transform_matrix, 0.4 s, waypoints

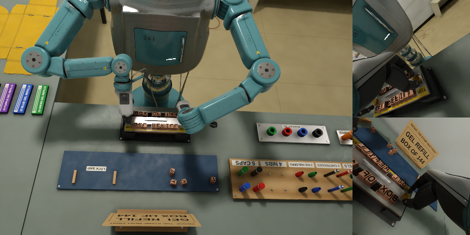R 392 -111 93, 0 0 -100, 100 4 0, 11, tips 14 28 124, 15 63 125, 7 45 63. L 390 104 94, 1 0 -100, 98 18 1, 10, tips 17 -29 124, 16 -65 125, 7 -44 63. Base. Camera 860 -15 1017, -46 9 -89, 0 100 10
right matrix: -0.037 0.999 0.004 0.392 0.999 0.037 0.001 -0.111 0.001 0.004 -1.000 0.093; gripper: 0.011; thumb: 0.014 0.028 0.124; index: 0.015 0.063 0.125; middle: 0.007 0.045 0.063
left matrix: -0.179 0.984 0.011 0.390 0.984 0.179 0.003 0.104 0.001 0.012 -1.000 0.094; gripper: 0.010; thumb: 0.017 -0.029 0.124; index: 0.016 -0.065 0.125; middle: 0.007 -0.044 0.063
base: 0.000 0.000 0.000

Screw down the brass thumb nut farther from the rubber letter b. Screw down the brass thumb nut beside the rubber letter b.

right matrix: -0.780 0.626 -0.002 0.394 0.626 0.780 -0.008 -0.110 -0.004 -0.007 -1.000 0.099; gripper: 0.015; thumb: 0.015 0.025 0.124; index: 0.015 0.068 0.125; middle: 0.007 0.044 0.070
left matrix: -0.857 0.515 0.007 0.389 0.515 0.857 0.000 0.104 -0.006 0.003 -1.000 0.101; gripper: 0.014; thumb: 0.016 -0.026 0.124; index: 0.016 -0.067 0.125; middle: 0.007 -0.044 0.071
